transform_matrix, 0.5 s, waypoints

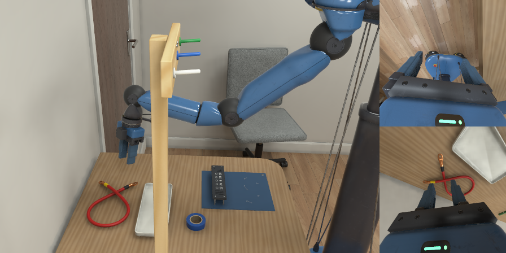R 323 -779 130, 19 -7 -98, 35 94 0, 39. L 503 82 73, 1 0 -100, -10 -100 0, 94. Base. Camera 1208 -131 841, -80 -37 -48, -43 90 3
right matrix: -0.916 0.353 0.193 0.323 0.345 0.936 -0.073 -0.779 -0.206 0.000 -0.978 0.130; gripper: 0.039
left matrix: 0.995 -0.096 0.008 0.503 -0.096 -0.995 -0.002 0.082 0.008 0.002 -1.000 0.073; gripper: 0.094
base: 0.000 0.000 0.000

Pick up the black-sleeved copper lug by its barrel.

right matrix: -0.917 0.350 0.193 0.323 0.342 0.937 -0.075 -0.779 -0.207 -0.002 -0.978 0.082
left matrix: 0.995 -0.096 0.008 0.503 -0.096 -0.995 -0.002 0.082 0.008 0.001 -1.000 0.026
base: 0.000 0.000 0.001
